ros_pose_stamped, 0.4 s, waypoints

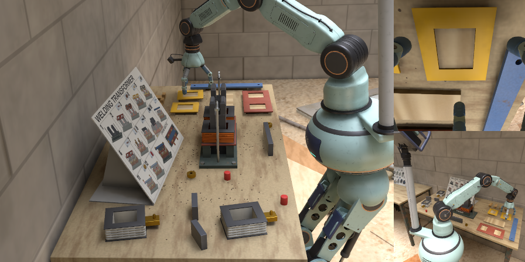R 430 -464 51, 1 0 -100, -61 -80 0, 121, tips 0 -69 147, 59 34 147, -59 34 146. Base. Camera 608 1551 802, -8 -90 -43, -99 11 -4
pose: {position: {x: 0.4301, y: -0.4639, z: 0.0511}, orientation: {x: 0.947, y: -0.320, z: 0.005, w: 0.001}}
gripper: {position: 0.1211}
thumb: {thumb_x: 0.0000, thumb_y: -0.0689, thumb_z: 0.1466}
index: {index_x: 0.0593, index_y: 0.0342, index_z: 0.1469}
middle: {middle_x: -0.0591, middle_y: 0.0341, middle_z: 0.1465}
base: {forward: 0.0000, left: 0.0000, turn_left: 0.000}

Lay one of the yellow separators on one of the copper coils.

pose: {position: {x: 0.4352, y: -0.4579, z: 0.0126}, orientation: {x: 0.947, y: -0.320, z: 0.001, w: 0.001}}
gripper: {position: 0.1218}
index: {index_x: 0.0594, index_y: 0.0341, index_z: 0.1469}
middle: {middle_x: -0.0594, middle_y: 0.0343, middle_z: 0.1464}
base: {forward: -0.0002, left: -0.0002, turn_left: 0.000}
